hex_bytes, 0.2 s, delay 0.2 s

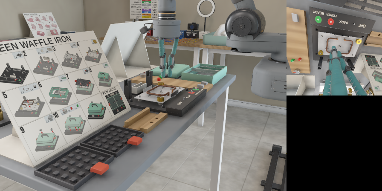R 86 254 1072, 0 100 0, 38 0 -92, 17. Base. Camera 355, 0 31 95, 100 0 0

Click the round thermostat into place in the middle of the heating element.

7DF80C8AC800800800EE5800800800
